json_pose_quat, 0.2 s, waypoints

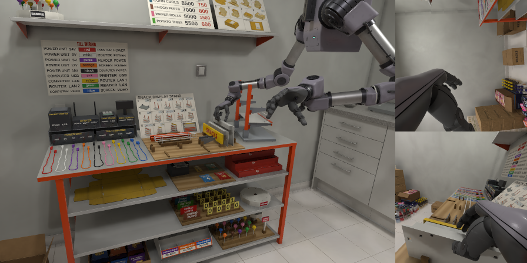R 474 -329 145, -8 49 -87, 90 41 16, 29, tips 15 25 124, 22 69 125, 5 68 125, -11 40 66, -27 37 59. L 235 435 354, 5 86 -51, -98 -6 -21, 96, tips 15 12 123, 26 -105 124, 5 -106 125, -16 -106 122, -40 -102 103. Base. Camera 417 1300 555, 13 -95 -29, -99 -14 2
{"right": {"position": [0.474, -0.329, 0.145], "rotation": [0.166, -0.505, -0.824, -0.197], "gripper": 0.029, "thumb": [0.015, 0.025, 0.124], "index": [0.022, 0.069, 0.125], "middle": [0.005, 0.068, 0.125], "ring": [-0.011, 0.040, 0.066], "little": [-0.027, 0.037, 0.059]}, "left": {"position": [0.235, 0.435, 0.354], "rotation": [0.399, -0.669, 0.555, 0.290], "gripper": 0.096, "thumb": [0.015, 0.012, 0.123], "index": [0.026, -0.105, 0.124], "middle": [0.005, -0.106, 0.125], "ring": [-0.016, -0.106, 0.122], "little": [-0.040, -0.102, 0.103]}, "base": [0.000, 0.000, 0.000]}

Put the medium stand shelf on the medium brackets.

{"right": {"position": [0.474, -0.330, 0.129], "rotation": [0.166, -0.505, -0.824, -0.196], "gripper": 0.028, "index": [0.023, 0.069, 0.125], "middle": [0.005, 0.069, 0.125]}}
